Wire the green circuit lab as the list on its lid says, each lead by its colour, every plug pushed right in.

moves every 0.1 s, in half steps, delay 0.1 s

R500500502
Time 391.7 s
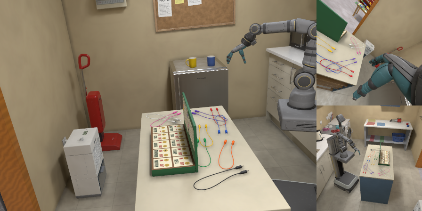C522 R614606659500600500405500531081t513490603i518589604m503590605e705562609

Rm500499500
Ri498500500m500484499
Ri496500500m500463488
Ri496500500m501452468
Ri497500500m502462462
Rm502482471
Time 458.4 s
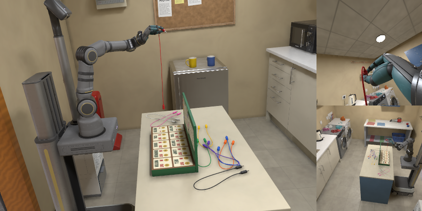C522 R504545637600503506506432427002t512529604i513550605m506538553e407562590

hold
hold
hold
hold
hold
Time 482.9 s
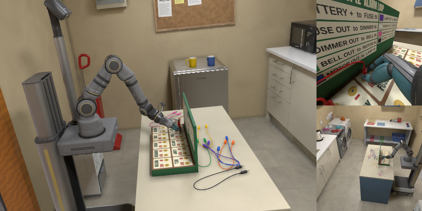C522 R516677588567570524537497407001t514530605i513550605m505538554e438577592

R500520500t500514495i502487496
R502520500t500514494i503485495
R500520500t499515494i502483494
R502522500500500502500
R502520500
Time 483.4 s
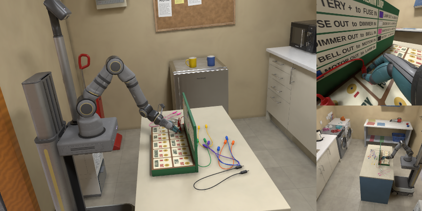C522 R516679588567570524537497407000t516533604i514550606m505538553e440579592

R506516501t500511495i502488495
Rt500505498i501495498m500500501
Rt499503499i500497499m500499502
Rt500502500i501496499m500499503
hold
Rm500500503
hold
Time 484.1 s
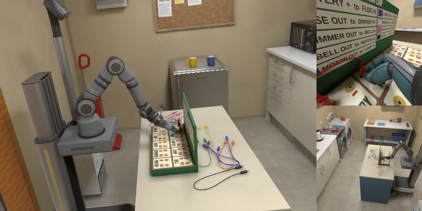C522 R515680588567570524537497407000t514535603i514547605m506537555e441580593

R506512503t499501500i500497499
R502506500i500499500m500500499
R498500498500500500500t500499500i500501500
R496500497t500498500
Rt500498500i500502500
R500498498t500497500i500503500
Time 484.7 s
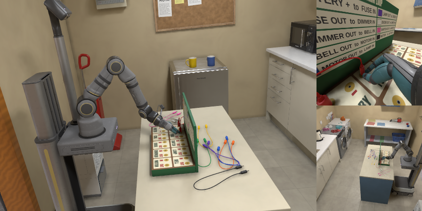C522 R515680587567570524537497407000t515534603i514548605m506537556e441579592

R500496498500500502500t499493500i499507500m500500501
R504488499496498513500t498490501i498509500m500499503
R508480499489498527500i499506500m500500504
R512468502483496540500m500500504
R515462505479494551500m500500504
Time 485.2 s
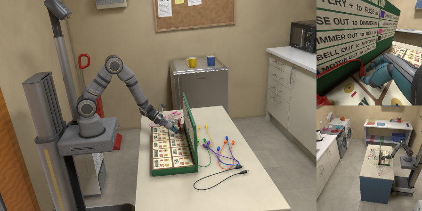C522 R515679587562576522537496407009t513524604i513556605m506536559e439578592

R517456507478490557500m500500502
R519456509480490559500m500500502
R516460511482490556500
R510470510486492548500
R505482507490494535500
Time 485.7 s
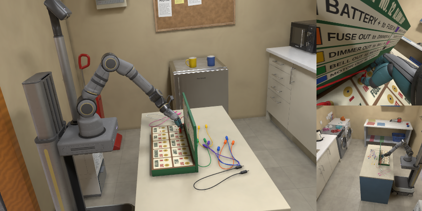C522 R518672588534593513542497409011t513523604i513556605m506536562e435574591

hold
hold
R500498498
hold
hold
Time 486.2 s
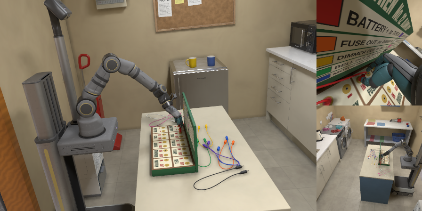C522 R518670588519598509544500410011t513523604i513556605m506536562e436575590

Ri503500500m499495503
Ri505499500m499499508
Rm499506513
Rm499507514
Rm499509514
Rm499512513
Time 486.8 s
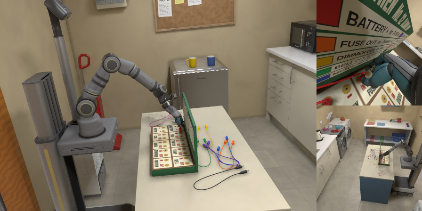C522 R518670588519598509544500410012t513523604i518556605m505539574e436575590

Rm500514512
Rm500513510
Rm500509508
Rm500506507
Rm500505506
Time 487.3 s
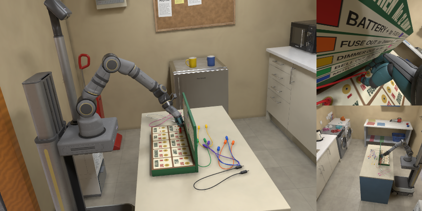C522 R518670588519598509544500410020t513523604i518555605m504555592e436575590

Rm500505506
Rm500505505
Rm500505505
Rt500505500i499493500m500491503
Rt500510501i499489500m499489503
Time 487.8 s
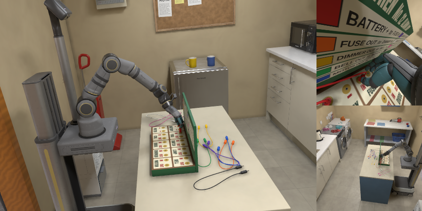C522 R518670588519598509544500410024t513523604i518555605m504563601e436575590

Rm499489503
Ri500495500m500489501
Rm500492501
hold
hold
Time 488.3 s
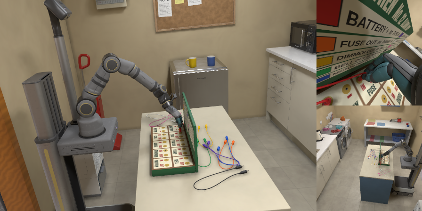C522 R518670588519598509544500410003t513532605i517546605m503548605e436575590

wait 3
R500502500
R500508500
R500512498
R500516498
R500516498
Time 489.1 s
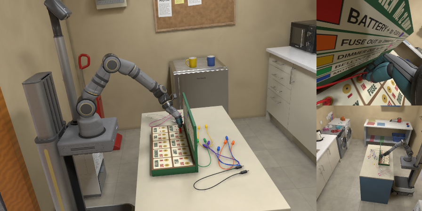C522 R518670589519598509545500410001t513532605i518546605m503546605e437575590

R500516498t500501499
R500516498t500502498i500499500
R500520500t500503497i500498499m501501500
R500518500t500504497i500497499
R500522500t500505498i500496499
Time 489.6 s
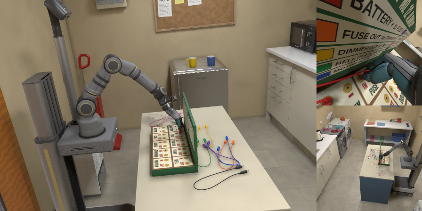C522 R518673588519598509544500410002t513532604i518547606m503546605e438576590

R500524500i500495499
R500526500
R500528500
R500528500t499502502i498500500m499498500
R500532500t499503502i498500499m499497500
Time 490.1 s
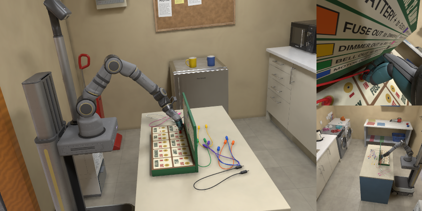C522 R518674588520598509544499410002t513532603i519545606m504547605e439577591

R500528500t499504502i497500499m499496500
R504502499500500502500t499505500i498499498m499495499
R502490500t500511497i499495498m500496499
Rt500510496i501492497
hold
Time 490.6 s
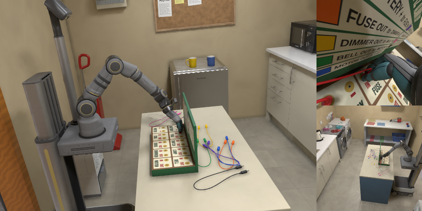C522 R518676588519598509544500410006t511529607i516550605m502544606e439578591

hold
hold
R498488500
R498482500502500502500
hold
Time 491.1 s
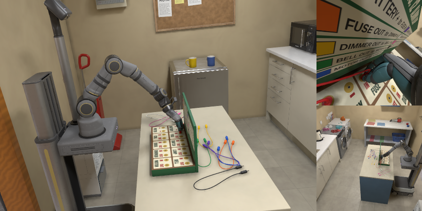C522 R518675588519598509544499410005t510529605i517549606m502545606e439577591

hold
R500496498500500500500t501505499m502503499
Rm503505498
Rm504506498
Rm503505498
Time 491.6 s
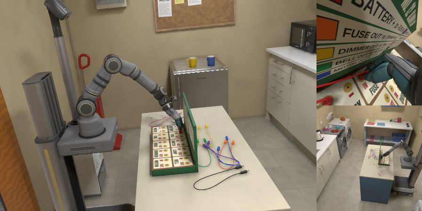C522 R518673588518598509544500410000t510533605i517546605m503545605e438576590

Rt500492500i500506500m500508500
Rt498480499i499511499m498513501
Rt500481498i498511499m497510502
Rt498482498i499512499
Rt500496500i501508501
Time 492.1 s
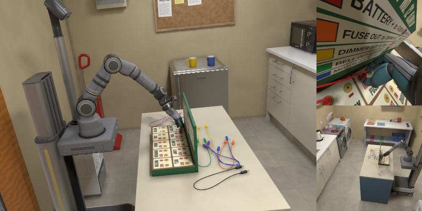C522 R518673588519598509544500410019t509523605i517552604m505557604e438576590

Rt500502501i502505502
Rt501505501i502501502
hold
Ri500499500
Rt500501500
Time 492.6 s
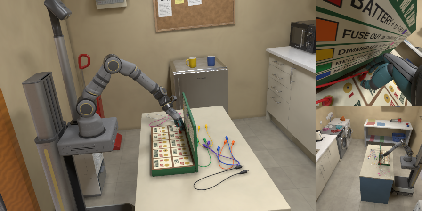C522 R518673588519598509544500410031t509518604i518561605m503561605e438576590

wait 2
R500498498t503501500i495501500m501477477
R500494498t504512498i496491498m502476457
R500490498t503501500i496500500
R500484500t502508499i499494499
R500468500t500495501i499503501m500501495
R496446499m500500499
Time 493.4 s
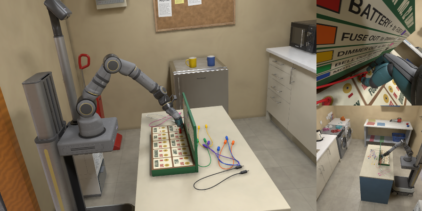C522 R518672588519598509544500410012t513523604i513558605m505537564e437576590

R479420503
R459402505
R444408507
R440428506
R457458503
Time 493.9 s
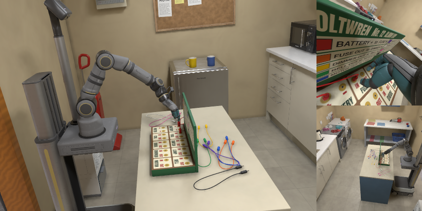C522 R513658589519598509544500410017t512519604i513559605m505537563e428569587

R475478502
R490492500
hold
hold
hold
